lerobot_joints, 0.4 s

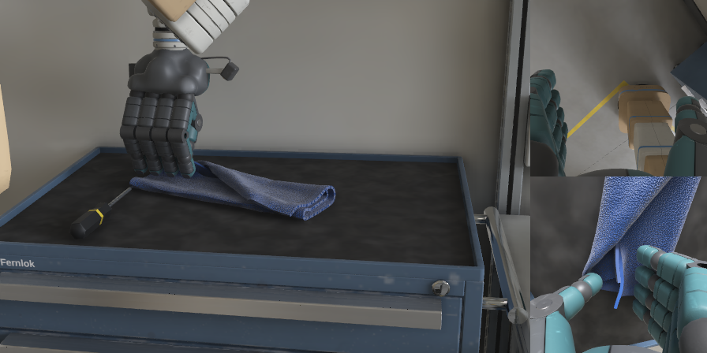R joints 30 47 52 46 -96 -144, 501 -587 41, -7 9 -99, -57 81 12, 45, tips 0 -37 180, 43 34 184, 14 34 184, -14 34 184, -43 34 184. L joints 49 13 57 15 -105 97, 653 241 97, 0 0 -100, 0 -100 0, 156, tips 0 97 180, 43 -93 183, 14 -93 183, -14 -93 183, -43 -93 183. Torso joints 728. Camera -586 -41 407, 79 -53 -32, -56 -82 -3
{"right_j1.pos": 29.5, "right_j2.pos": 47.3, "right_j3.pos": 51.9, "right_j4.pos": 45.9, "right_j5.pos": -96.3, "right_j6.pos": -143.6, "right_grip.pos": 29, "right_thumb_x.pos": 0.0, "right_thumb_y.pos": -36.9, "right_thumb_z.pos": 180.2, "right_index_x.pos": 42.7, "right_index_y.pos": 33.9, "right_index_z.pos": 183.7, "right_middle_x.pos": 14.2, "right_middle_y.pos": 33.9, "right_middle_z.pos": 183.7, "right_ring_x.pos": -14.2, "right_ring_y.pos": 33.9, "right_ring_z.pos": 183.7, "right_little_x.pos": -42.7, "right_little_y.pos": 33.9, "right_little_z.pos": 183.7, "left_j1.pos": 49.0, "left_j2.pos": 12.9, "left_j3.pos": 57.4, "left_j4.pos": 14.8, "left_j5.pos": -104.7, "left_j6.pos": 97.3, "left_grip.pos": 100, "left_thumb_x.pos": 0.0, "left_thumb_y.pos": 96.6, "left_thumb_z.pos": 180.2, "left_index_x.pos": 42.7, "left_index_y.pos": -93.4, "left_index_z.pos": 183.4, "left_middle_x.pos": 14.2, "left_middle_y.pos": -93.4, "left_middle_z.pos": 183.4, "left_ring_x.pos": -14.2, "left_ring_y.pos": -93.4, "left_ring_z.pos": 183.4, "left_little_x.pos": -42.7, "left_little_y.pos": -93.4, "left_little_z.pos": 183.4, "t1.pos": 728.5}

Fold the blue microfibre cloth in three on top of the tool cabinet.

{"right_j1.pos": 25.5, "right_j2.pos": 48.4, "right_j3.pos": 59.4, "right_j4.pos": 46.9, "right_j5.pos": -96.3, "right_j6.pos": -140.2, "right_grip.pos": 29, "right_thumb_x.pos": 0.0, "right_thumb_y.pos": -37.2, "right_thumb_z.pos": 180.2, "right_index_x.pos": 42.7, "right_index_y.pos": 34.0, "right_index_z.pos": 183.6, "right_middle_x.pos": 14.2, "right_middle_y.pos": 34.0, "right_middle_z.pos": 183.6, "right_ring_x.pos": -14.2, "right_ring_y.pos": 34.0, "right_ring_z.pos": 183.6, "right_little_x.pos": -42.7, "right_little_y.pos": 34.0, "right_little_z.pos": 183.6, "left_j1.pos": 48.9, "left_j2.pos": 12.9, "left_j3.pos": 57.6, "left_j4.pos": 14.8, "left_j5.pos": -104.9, "left_j6.pos": 97.3, "left_grip.pos": 100, "left_thumb_x.pos": 0.0, "left_thumb_y.pos": 96.6, "left_thumb_z.pos": 180.2, "left_index_x.pos": 42.7, "left_index_y.pos": -93.4, "left_index_z.pos": 183.4, "left_middle_x.pos": 14.2, "left_middle_y.pos": -93.4, "left_middle_z.pos": 183.4, "left_ring_x.pos": -14.2, "left_ring_y.pos": -93.4, "left_ring_z.pos": 183.4, "left_little_x.pos": -42.7, "left_little_y.pos": -93.4, "left_little_z.pos": 183.4, "t1.pos": 728.5}
